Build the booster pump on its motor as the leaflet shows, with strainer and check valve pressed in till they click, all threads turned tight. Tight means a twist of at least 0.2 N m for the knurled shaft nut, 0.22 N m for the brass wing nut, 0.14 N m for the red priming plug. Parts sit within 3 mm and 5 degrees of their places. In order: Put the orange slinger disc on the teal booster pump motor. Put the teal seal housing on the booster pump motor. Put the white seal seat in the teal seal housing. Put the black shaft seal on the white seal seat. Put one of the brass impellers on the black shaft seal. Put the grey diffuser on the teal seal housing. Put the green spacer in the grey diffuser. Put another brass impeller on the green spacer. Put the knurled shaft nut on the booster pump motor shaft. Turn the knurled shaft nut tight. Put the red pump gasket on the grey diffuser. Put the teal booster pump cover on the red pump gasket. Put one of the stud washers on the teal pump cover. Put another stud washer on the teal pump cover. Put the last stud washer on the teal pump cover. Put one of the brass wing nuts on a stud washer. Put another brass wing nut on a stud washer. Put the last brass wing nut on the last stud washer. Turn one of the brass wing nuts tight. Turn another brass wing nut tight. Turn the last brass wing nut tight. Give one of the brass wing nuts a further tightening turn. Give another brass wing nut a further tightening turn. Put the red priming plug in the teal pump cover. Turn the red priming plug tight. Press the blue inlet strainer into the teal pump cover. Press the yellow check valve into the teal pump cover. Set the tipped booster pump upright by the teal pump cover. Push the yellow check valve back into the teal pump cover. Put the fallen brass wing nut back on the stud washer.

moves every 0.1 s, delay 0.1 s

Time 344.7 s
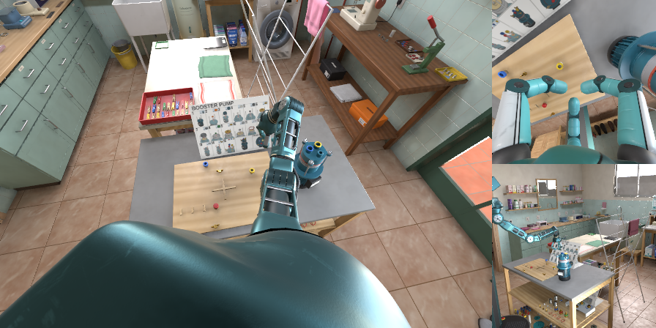C557 R519664380500600500569500428024t500480636i517510636m483510636e518619304 E534557

R448515497500490500500
R449514498500491500500
R449514497500492501500
R449514498500493501500
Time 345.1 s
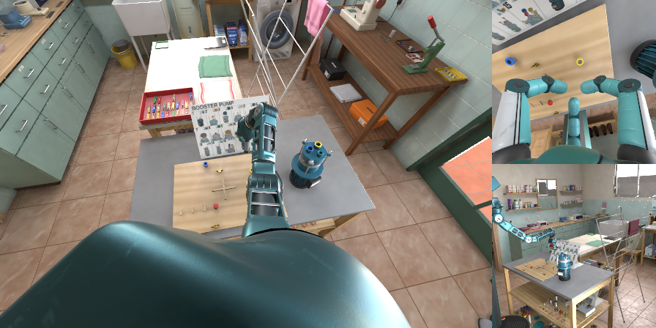C557 R498670379501600500579500438024t500480636i517510636m483510636e508621303 E534557

R449515497500493500500
R450515498500493500500
R452515498500494500500
R459512498501495501500
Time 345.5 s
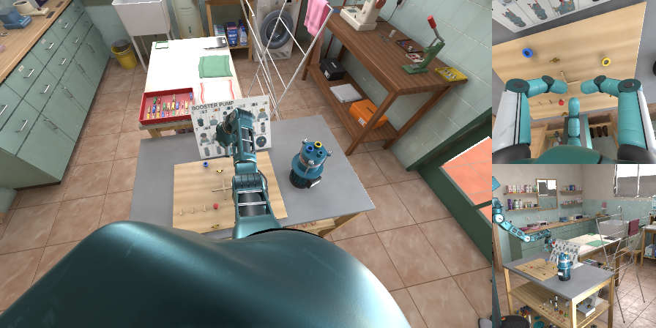C557 R476677378501600500585499447024t500480636i517510636m483510636e498621303 E534557

R469509498501496501500
R481506499
R492502499500499500500
hold
